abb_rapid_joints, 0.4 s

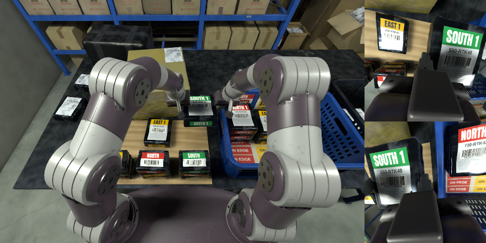R joints 2 15 34 89 21 29 -22, 508 -165 296, 25 17 -95, 6 -99 -16, 0. L joints -22 21 31 84 4 28 17, 508 3 294, 26 -14 -96, -3 -99 14, 0. Torso joints 813. Base. Head 0 55. Camera 15 -1 898, 57 0 -82, 0 -100 0
T_ROB_R: MoveAbsJ [1.8,14.5,34.5,89.2,21.2,28.7,-21.7], vmax, fine, tool0;
T_ROB_R: g_MoveTo 0.0;
T_ROB_L: MoveAbsJ [-21.7,20.6,31.1,83.6,4.4,27.6,17.3], vmax, fine, tool0;
T_ROB_L: g_MoveTo 0.0;
Set_torso [813.0];
Set_base [0.0,0.0,0.0];
Set_head [0.1,55.2];

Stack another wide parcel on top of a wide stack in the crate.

T_ROB_R: MoveAbsJ [16.3,13.2,35.9,86.7,28.0,32.8,-40.4], vmax, fine, tool0;
T_ROB_L: MoveAbsJ [-34.2,28.0,26.3,74.1,-4.2,31.1,36.0], vmax, fine, tool0;
